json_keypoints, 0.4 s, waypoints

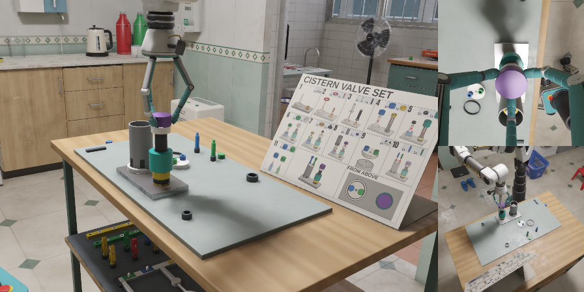R 279 -534 987, 0 1 -100, -70 72 0, 41, tips 0 -26 198, 23 15 198, -23 14 199. Base. Camera -410 -1216 1240, 76 57 -31, 61 -80 3
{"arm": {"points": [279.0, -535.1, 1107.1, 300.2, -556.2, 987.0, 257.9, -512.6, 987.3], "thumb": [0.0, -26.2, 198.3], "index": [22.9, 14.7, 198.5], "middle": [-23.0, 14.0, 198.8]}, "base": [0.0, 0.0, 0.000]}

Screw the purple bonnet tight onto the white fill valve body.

{"arm": {"points": [278.7, -534.7, 1106.7, 288.2, -554.8, 986.6, 269.4, -512.8, 986.9], "thumb": [0.0, 3.5, 188.5], "index": [-12.1, -9.3, 183.5], "middle": [13.4, -8.6, 182.4]}, "base": [0.0, 0.1, 0.000]}
